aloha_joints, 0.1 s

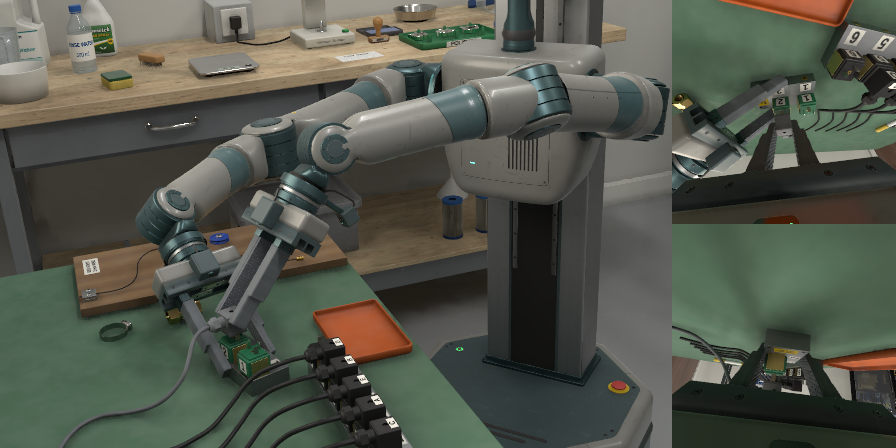R joints 89 12 -85 25 133 -62 -66, 917 -59 19, 32 75 -58, -92 39 0, 60. L joints 108 -3 -119 41 -70 46 -158, 924 -64 91, 62 -25 -75, 38 92 0, 27. Torso joints 459. Camera 1761 660 667, -77 -51 -38, -52 85 -6
[1.889, -0.056, -2.078, 0.710, -1.220, 0.801, -2.765, 0.21, 1.548, 0.210, -1.476, 0.442, 2.325, -1.075, -1.161, 0.47, 0.459]

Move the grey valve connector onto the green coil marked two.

[1.879, -0.057, -2.081, 0.710, -1.224, 0.794, -2.763, 0.00, 1.539, 0.187, -1.486, 0.398, 2.317, -1.100, -1.177, 0.39, 0.458]
